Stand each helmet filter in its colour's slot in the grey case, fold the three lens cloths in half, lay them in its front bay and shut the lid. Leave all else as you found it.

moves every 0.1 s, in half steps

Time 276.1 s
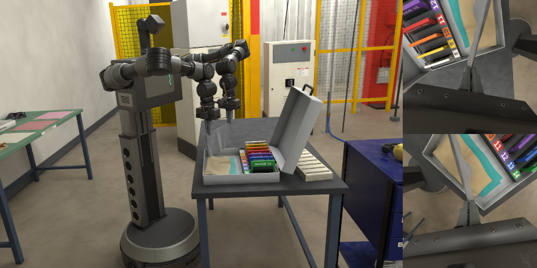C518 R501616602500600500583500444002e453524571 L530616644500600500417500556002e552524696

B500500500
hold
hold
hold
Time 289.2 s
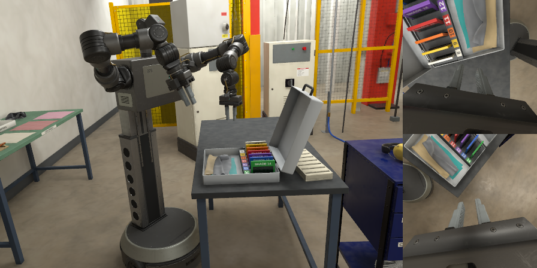C518 R485568558537593497574469440025e400505548 L532611643500600500414500551029e550518696

L504500502 B520501537
R511504501 B527501552
B530502556
L507504502 B527501551
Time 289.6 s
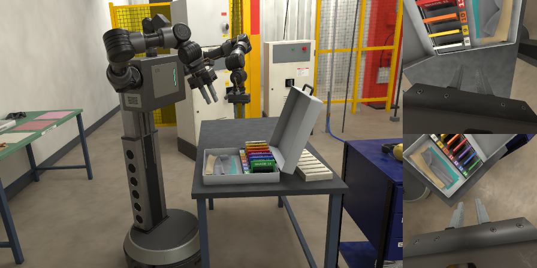C518 R512568563537593502581469450025e428505542 L547611653500600500408500539029e557518709

B520501538
B510500520
R484494500
R486494496 L489494496
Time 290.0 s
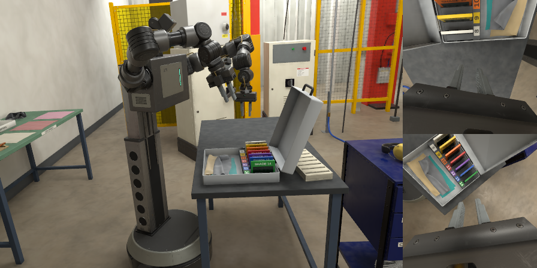C518 R525568568536593505585469457025e443505540 L554611660500600500405500532029e560518717

R495498497
hold
hold
hold
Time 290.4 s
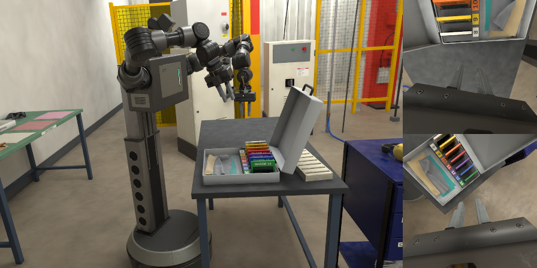C518 R525568567536593505584469456025e443505540 L553611660500600500405500532029e559518716

hold
hold
hold
hold
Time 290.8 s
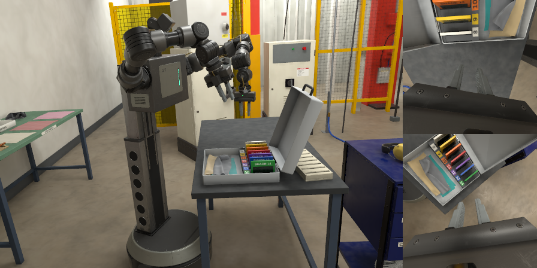C518 R524568567537593505584469456025e443505540 L553611660500600500405500532029e559518716

R500512506501498504500 L496504495501502502500
R495526510499494508503e514496507 L485508489501502504503
R490548516499490517500e529500512 L472516479504504507500
R486564520498486523500e543508516 L461522470505506509500
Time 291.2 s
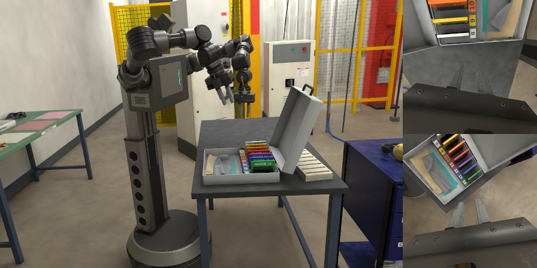C518 R524571568533594505587472459025e445505541 L551612658498600501406498533029e559519713

R485582526499482530500 L454528461506508513500
R484586527500480531500e563518525 L448532455506508516500
R485588529499480533500e567518530 L444534453506508516500
R482586528497482531500e570524533 L441534455507510515500
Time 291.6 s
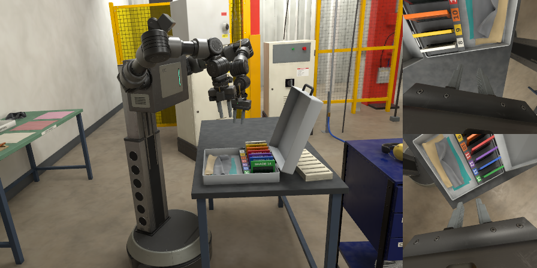C518 R520590574509599507596493472028e457509546 L540619649487599506409486538032e557525701

R481588530497482531503e574534534 L441532455507510515500
R481586527497482531504 L443532454507510518503
R482586526497480531500 L443534454507510518500
R484586527500480531500 L443534454506508516500
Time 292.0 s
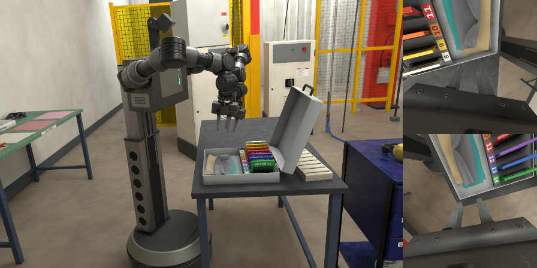C518 R516607579487599505598514484032e472517553 L528625640477596513414474543035e552532687

R483586530500480531500 L448534457506508513500
R484578527499482530500 L455532462505508512500e462528443
R489550518497488518500 L472522476504504507500e468496459
Le480470480
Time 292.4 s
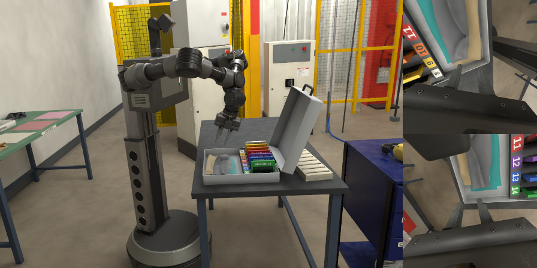C518 R514622584467594502594533496032e485527563 L520632632470594518419465546035e545537676

Le481452487
Le480450488
Le478456487
R502500499500500500503 Le478462487
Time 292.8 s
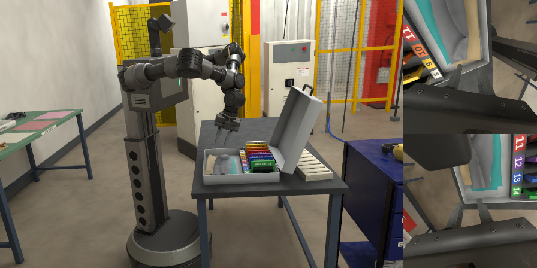C518 R513623584467594502594533496032e485527563 L519632632470594518419465546035e540528673

R498520504500496506500 L497510497500502503500
R493550514500492516500 L491526489501502504500
R493568516498490520500 L492540488501502504500
R500570513499492514500 L502546493
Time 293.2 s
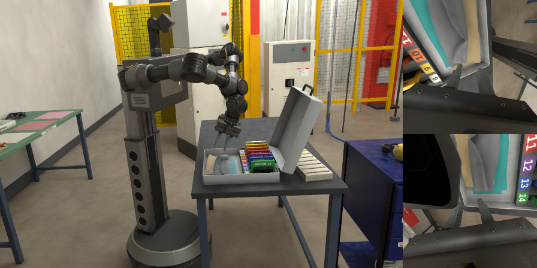C518 R512630586459591500591541500035e491534569 L518636631468593519420463547035e538530670

R505566506499494508500 L507550499
R510562502 L508550501
R510558499 L507544499
R510554499 L507540499e490526488
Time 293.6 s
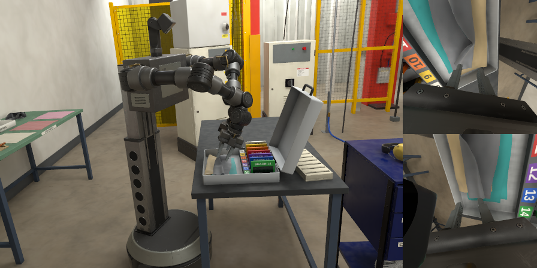C518 R514643587456590499590544502035e496545576 L520646630468593519420462547035e538538668

R508542501 L506530500e491514489
R506530500 L504520499
R503516500 L503510500
hold
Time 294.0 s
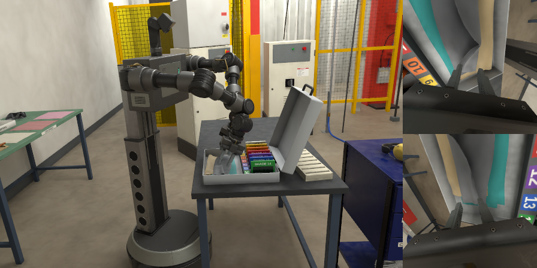C518 R515650587456590499590544502035e497550579 L521651630468593519420462547035e536541666

hold
R500500500 L500500500
R500504500 L500504500
R500508500 L502508499e493504495
R497514500 L502514496e492504491
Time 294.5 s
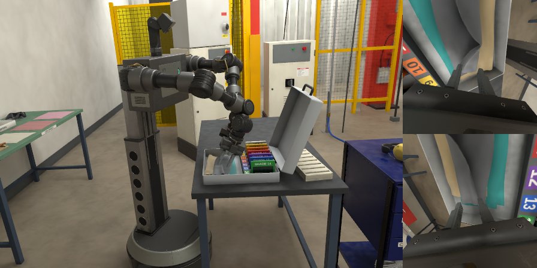C518 R515651587456590499590544502035e497551579 L521652630468593519420463547035e536541666

R497520500e501508504 L505518493499500498500e490508488
R497522500 L503518495
R500520500 L503516497499500498500
R500512500
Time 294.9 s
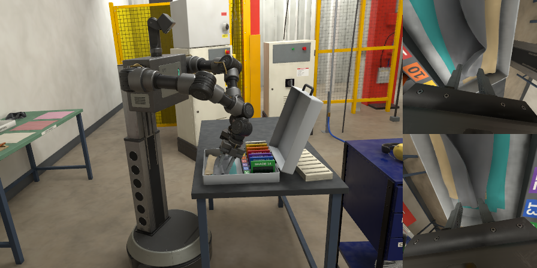C518 R515655587456590499590544502035e497553580 L522655629468593518420463547035e534543664

hold
hold
R498502501 L498502501
R498504501502500499500 L498504501
R498508501504502499500 L500510500498498501500e509518508
